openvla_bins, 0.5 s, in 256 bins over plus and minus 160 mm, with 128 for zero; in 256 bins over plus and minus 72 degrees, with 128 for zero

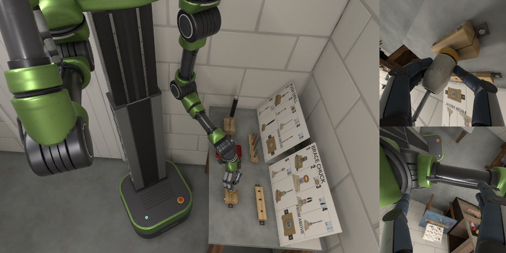R -323 -187 558, -4 63 78, 49 69 -53, 126, tips 0 -75 146, 12 74 147, -12 74 147. L 215 294 1246, 4 97 23, 70 -19 69, 39, tips 0 28 144, 12 -27 146, -12 -31 146. Camera 2034, 4 -63 -78

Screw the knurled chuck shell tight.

127 128 128 128 128 128 255 128 128 128 128 128 128 128 128 128 130 129 127 125 173 183 49 128 130 129 128 126 129 128 126 129
